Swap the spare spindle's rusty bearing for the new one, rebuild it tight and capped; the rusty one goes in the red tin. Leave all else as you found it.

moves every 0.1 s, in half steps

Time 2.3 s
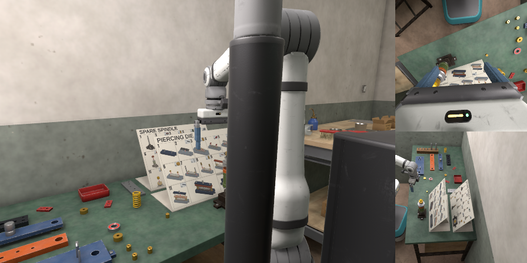C510 R516551448499600500406500465110e538480359

hold
R500496500
R500490500e500490500
R500480500e500480500
R500470500e500468500
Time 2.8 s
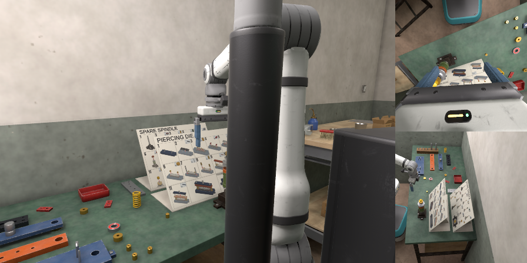C510 R516548448499600500407500465110e538478359

R500462500e500462500
R500454500e500456500
R500446500e499456498
R500446500e501456497
R500452500e500456500
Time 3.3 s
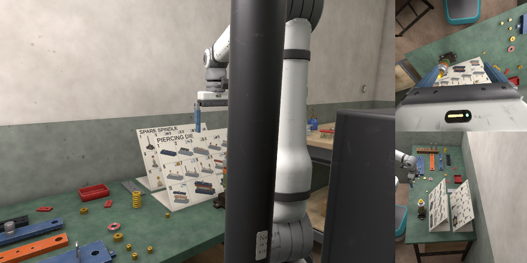C510 R516535448499600500407500465110e538468359

R500456500e500456500
R500456500e500456500
R500458500e500456500
R500458500e500456500
R500456500e500456500
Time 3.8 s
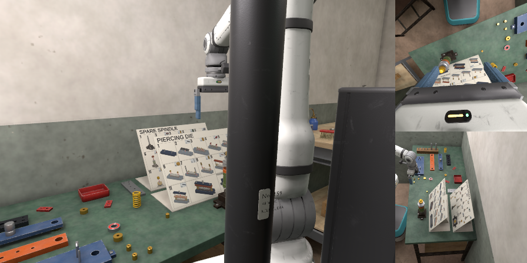C510 R516524448499600500407500465110e538456359

R500456500e500456500
R500454500e500456500
R500456500e500456500
R500456500e500456500
R500458500e500456500
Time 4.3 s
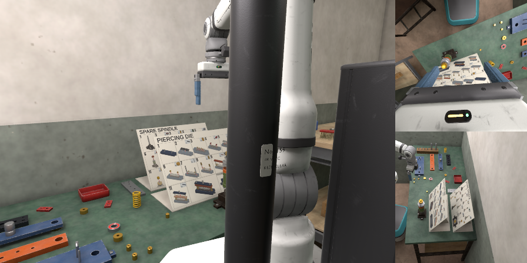C510 R516513448499600500407500465110e538445359

R500458500e500456500
R500456500e500456500
R500456500e500456500
R500454500e500456500
R500456500e500456500
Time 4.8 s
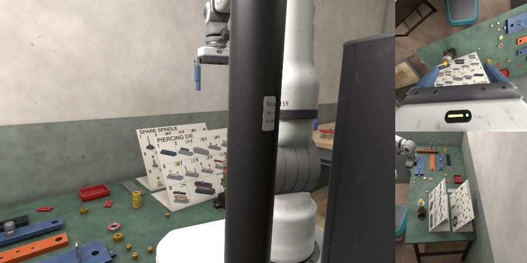C510 R516501448499600500407500465110e538434359

R500456500e500456500
R500458500e500456500
R500458500e500456500
R500460500e500456500
R500466500e500456500
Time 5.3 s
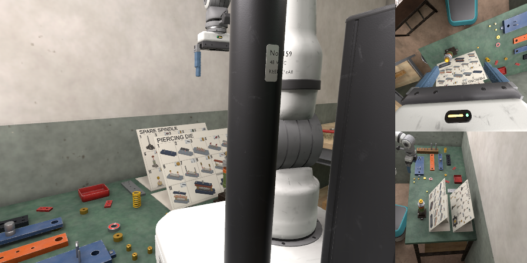C510 R516491448499600500407500465110e538422359

R500476500e500466500
R502488499e500482500
hold
hold
hold
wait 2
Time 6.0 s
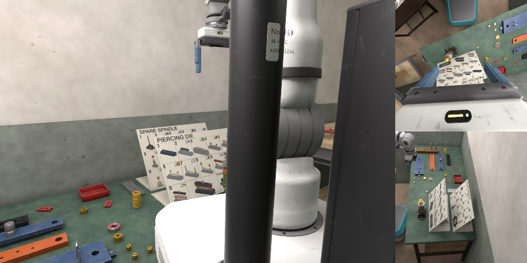C510 R516489448499600500406500465110e538418359

B497500500
B487500500
B475500500
B467500500
B468500500
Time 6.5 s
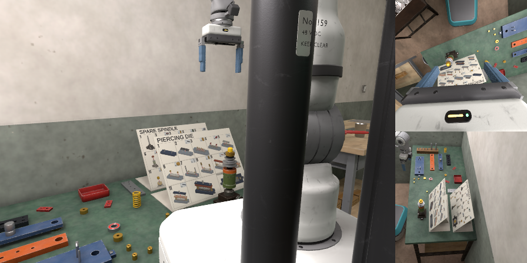C510 R520488438499600500407500465110e541418351

B475500500
B487500500
hold
R497500503
hold
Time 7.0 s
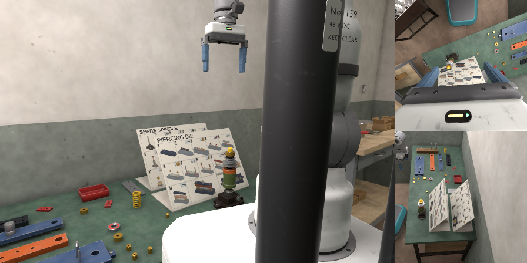C510 R521489434499600500407500465110e543418345

hold
hold
hold
hold
hold
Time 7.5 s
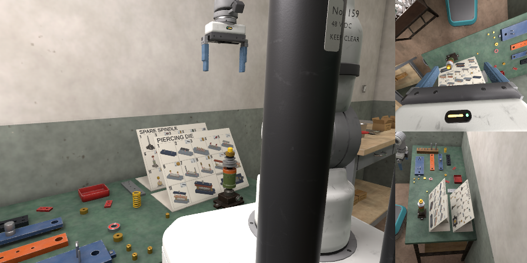C510 R521488434499600500407500465110e543418345

R505520515500504500460
R509542533502508499460
R512566551500510500460
R516578561500512500460
R519586566500514500460
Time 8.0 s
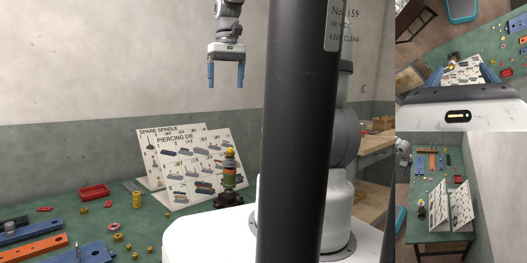C510 R524502445500600500404500472083e541419355

R519588566502514499460
R517588567502512499460
R516586565500512500466
R517586567500512500500
R519588566500512500500
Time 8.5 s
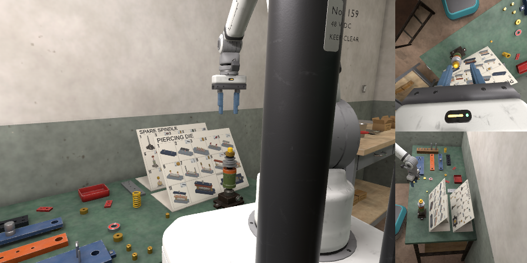C510 R529525462500600499401500483038e539424377

R519588566502510499500
R518586564502510499500
R516586561502510499500
R513584553502508499500
R509570535502506499500
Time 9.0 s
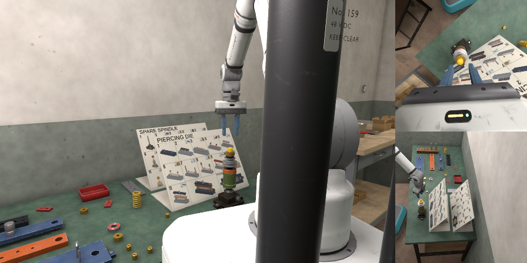C510 R533547477500600499400500491036e539436399

R505548515
R501524502
hold
hold
hold
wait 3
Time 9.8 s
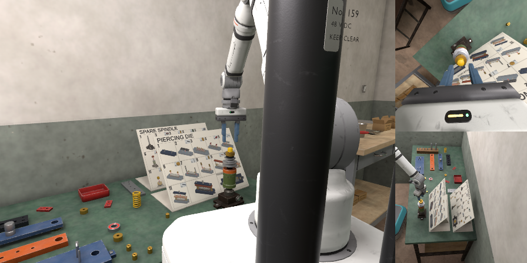C510 R533552478501600500400501492036e539439403

R502520499
R502540499
R502546499498500501500
R500534500
R500518500
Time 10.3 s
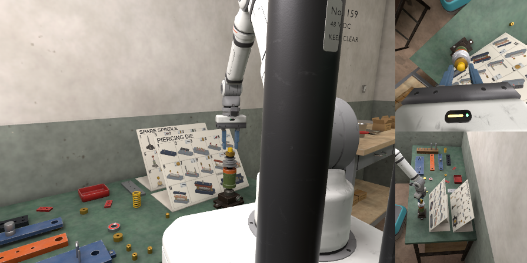C510 R533559478500600499400500492036e539442407

hold
hold
R499498498501500502464
hold
R502500499
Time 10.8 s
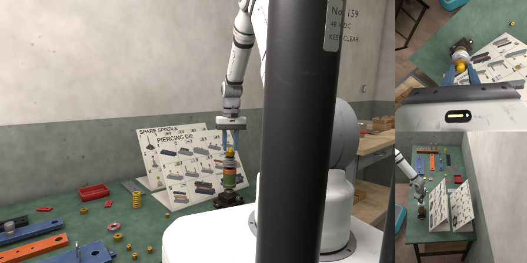C510 R533560477499600500400499492025e539442407

hold
hold
hold
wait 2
R500488500
R500478500
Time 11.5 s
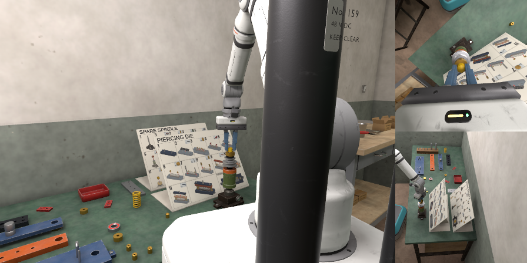C510 R533560477499600500400499492019e539442407

R500468500
R502472495
R505482478
R511492451499502498500
R516498425
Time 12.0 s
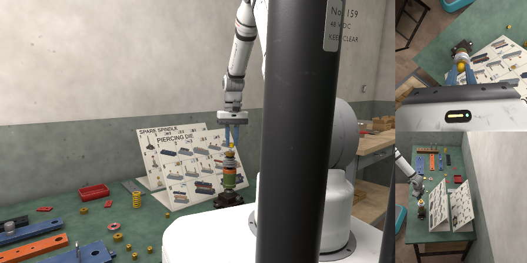C510 R534554473500600500400500493019e540437401

R520506408500504500500
R518532413
R515562432
R509590461
R504602485
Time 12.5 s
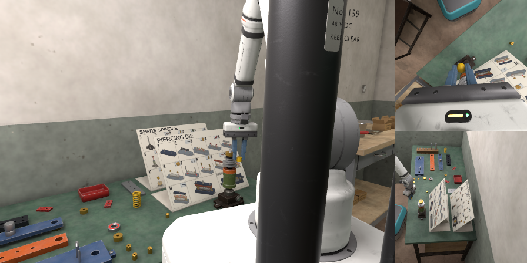C510 R538566454500600500400500494019e541434397

R501606497500502500500
R500606500
R500606500
R500606500
R499606498
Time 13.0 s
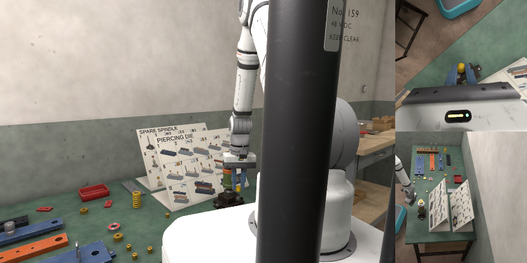C510 R539593454500600500400500495019e540450416

R499602498
R499586498
R500566500
R500542500
R500526500500500500514
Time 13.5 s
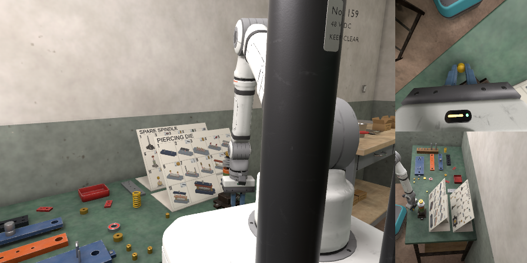C510 R538613454500600500400500495019e540466428

R500512500
hold
hold
hold
hold
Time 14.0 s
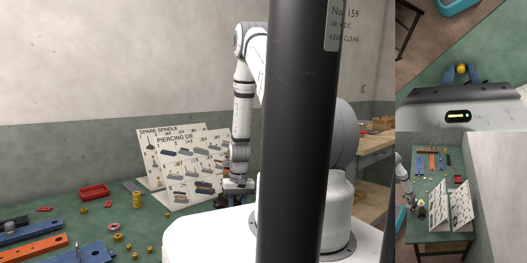C510 R538615454500600500400500495033e540467428

R500472500
R500442500
R500412500
R500398500500504500518
R500394500500524500500
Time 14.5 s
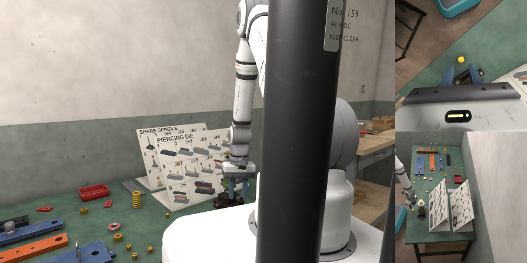C510 R538596454500600500400500498040e540455420

R500400500500552500500
R502416499500578500500
R500430500500596500500
R500436500500604500500
R500436500500606500500
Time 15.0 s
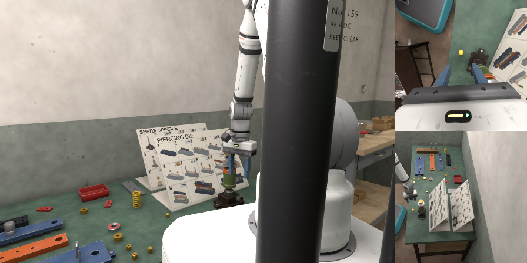C510 R538576454500600501426500567051e541440405

R500436500498608501500
R501438502498608501500
R501438502499606498500
R499438503499606498500
R498442510500606500500
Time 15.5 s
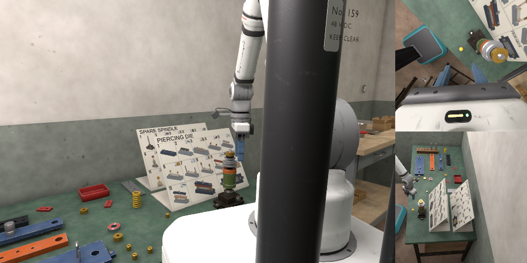C510 R538560454500600500512500599051e541433395

R496450521500606500500
R492462541500604500500
R486474561500602500500
R481488585499600498500
R480504597501592497500
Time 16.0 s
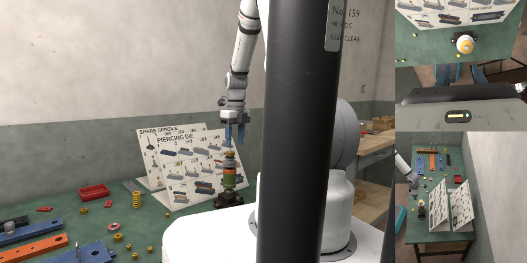C510 R535553469500600499586500552051e540434397

R484534575502566499500
R490558542502538499500
R497558512
R499542503501504502460
R500520500501500502460
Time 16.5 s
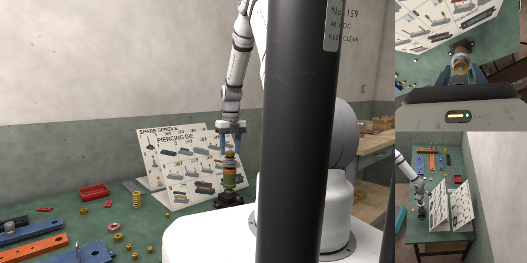C510 R533564477500600500596500529048e539443409

R502506499500500500460
R499500498500500500460
R499500498500500500464
hold
hold
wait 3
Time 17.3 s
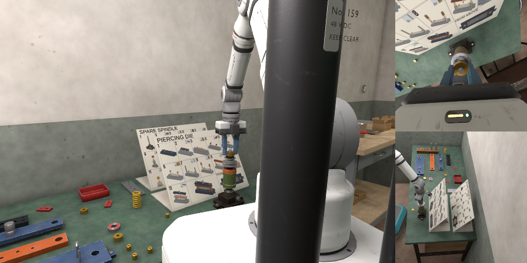C510 R533564477500600500596500529034e539444409

R502500499500450500500
R502500499500400500500
R500500500500374500500
R500498500500372500500
R500498500501372502500
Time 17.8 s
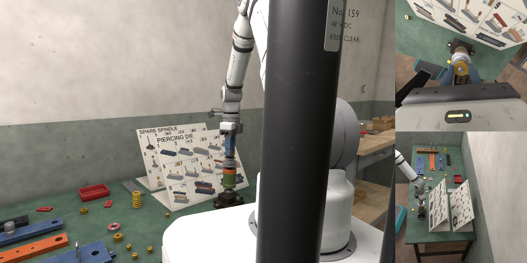C510 R534564477500600500538500593034e539444409

R500498500499372503500
R500498500498372501500
R500498500498372501500
R499498498498374501500
R499498498498374501500
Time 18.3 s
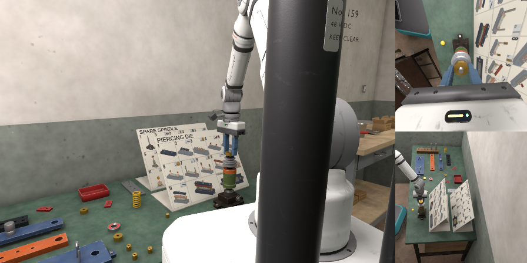C510 R534564477500600500433500574034e539443409

R499498498498374501500
R501498497498372501500
R501498497498372501500
R501498497498374501500
R501496497498374501500
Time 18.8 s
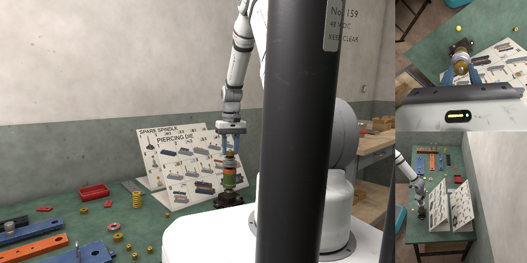C510 R533564478500600501404500471034e539443409

R501496497497372499500
R501496497497372499500
R502496499498374501500
R502496499500374500500
R502496499500372500500
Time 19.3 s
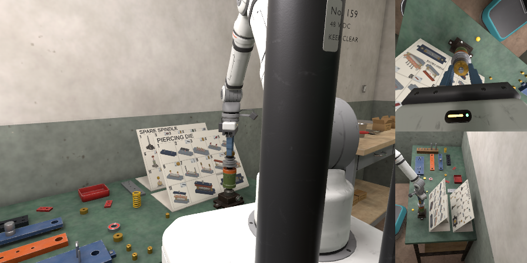C510 R533564477500600500485500401034e539443409

R502496499498372501500
R502496499498374501500
R502496499498374501500
R502496499500374500500
R502496499500372500500
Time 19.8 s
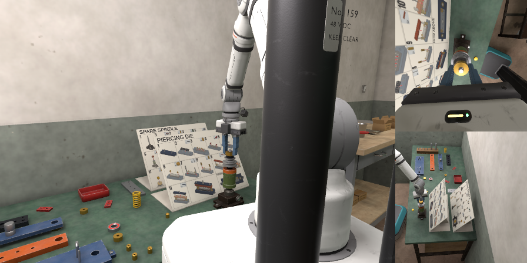C510 R533564477500600500582500443034e539443409

R502496499500380500500
R502496499500422500500
hold
hold
hold
R502496499500500500510
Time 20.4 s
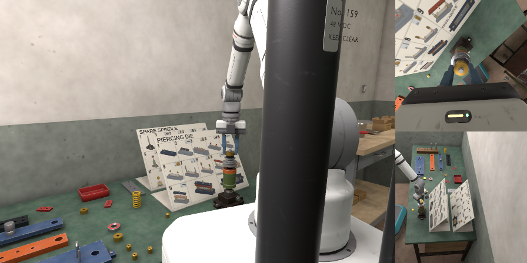C510 R533564477500600500599500485034e539443409

R502496499500500500507
hold
hold
R498500501499526498500
R500500500500574500500
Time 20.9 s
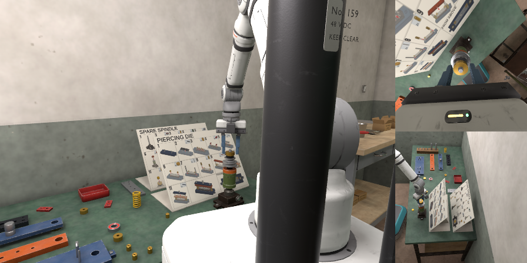C510 R534564477500600500598500480041e539443409

R500500500500612500500
R502500499500626500500
R500500500500626500500
R499500498500626500500
R499500498499626498500
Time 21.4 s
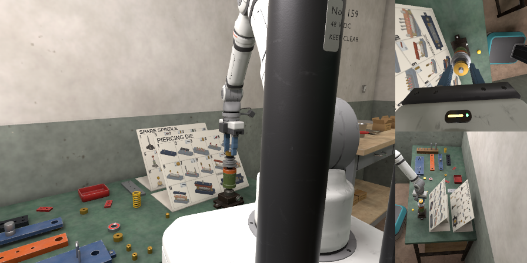C510 R534564477500600500531500405041e539443409

R500500500499628498500
R500500500500628500500
R500500500500626500500
R500500500500626500500
R500500500500626500500
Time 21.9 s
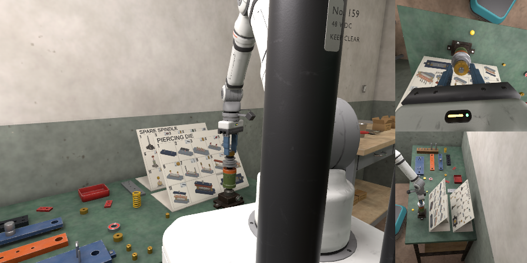C510 R534564477500600500427500431041e539443409

R500500500500626500500
R500500500499628498500
R500500500499628498500
R499500498500626500500
R501500497502626499500
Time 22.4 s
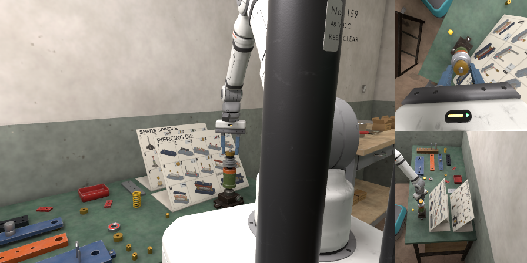C510 R533564477500600500407500536041e539443409

R502500499502626499500
R500500500500626500500
R498500501500628500500
R500500500500628500500
R500500500500626500500
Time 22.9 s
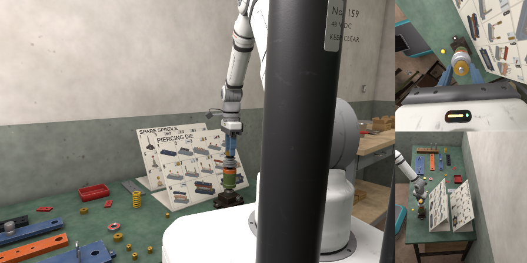C510 R534564477500600500503500600041e539443409

R500500500500626500500
R500500500499626498500
R500500500501626497500
R500500500502628499500
R499500498502600499460
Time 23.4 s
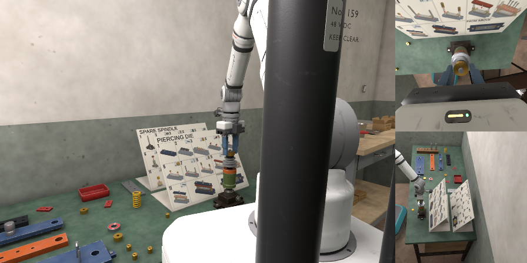C510 R533564477500600500586500551041e539444409

R502500499500552500500
R500500500
hold
hold
R500500500500500500500
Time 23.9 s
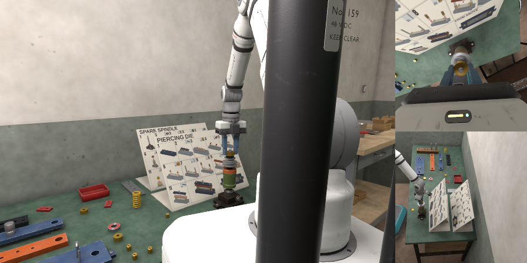C510 R533564477500600500596500529034e539444409

R500500500500474500500
R500498500500426500500
R500498500500388500500
R500498500498374501500
R500498500498374501500
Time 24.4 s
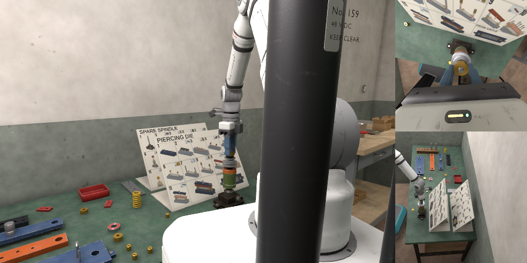C510 R534564477500600500547500588034e539443409

R500498500499374503500
R500498500499372503500
R500498500498372501500
R499498498498374501500
R499498498498374501500
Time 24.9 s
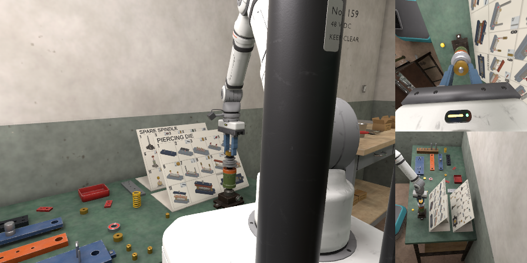C510 R534564477500600500441500581034e539443409

R499498498498374501500
R499496498500372500500
R501496497500372500500
R501496497500372500500
R501496497498374501500
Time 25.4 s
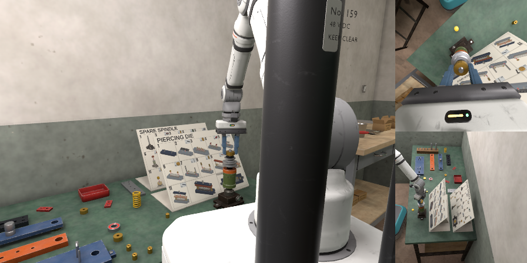C510 R533564478500600500402500482034e539443409

R501496497498374501500
R501496497500374500500
R501496497500372500500
R502496499500372500500
R502496499500374500500
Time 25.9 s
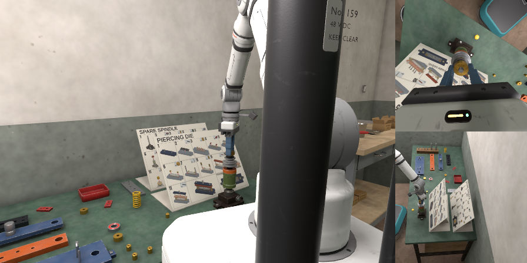C510 R533564477500600500474500403034e539443409

R502496499498374501500
R502496499498372501500
R502496499498372501500
R502494499500374500500
R502494499500374500500
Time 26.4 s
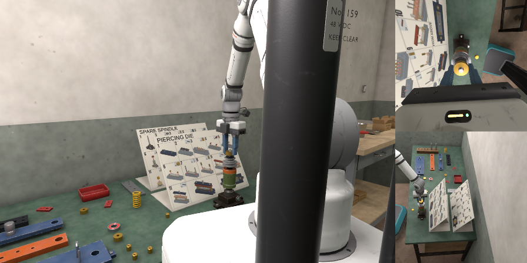C510 R533564477500600500576500434034e539443409

R502494499500372500500
R502494499500400500500
R502494499500448500500
hold
hold
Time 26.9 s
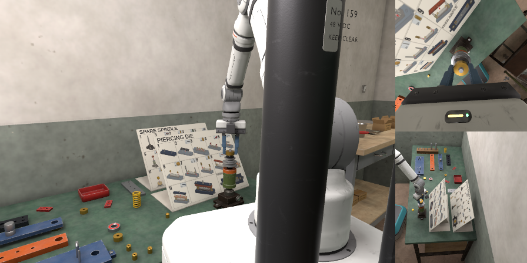C510 R533564477500600500599500486034e539443408

hold
R500494500500500500510
R500494500500500500507
hold
hold
R502502499497526499500
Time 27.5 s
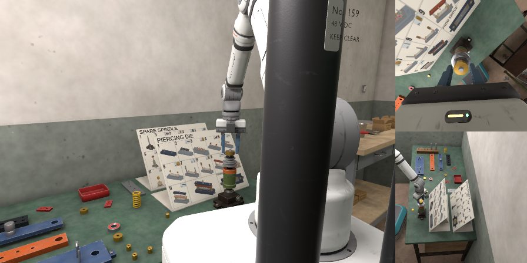C510 R533563477500600500599500486041e539443408

R502502499500574500500
R500502500500612500500
R499500498500626500500
R500500500500626500500
R500500500499626498500
